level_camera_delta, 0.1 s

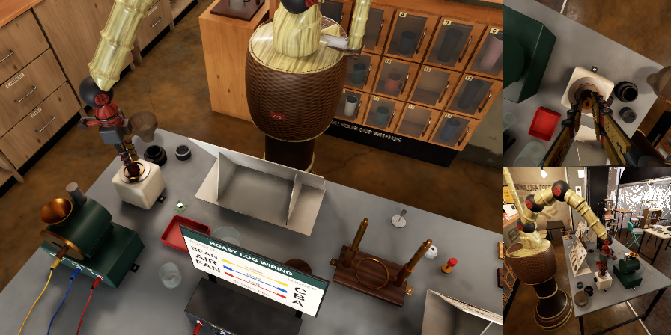R -408 875 737, 1 100 1, -7 -1 100, 19. Camera 1062, -2 78 62, 100 2 0

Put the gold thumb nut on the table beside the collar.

R500496500499465500494
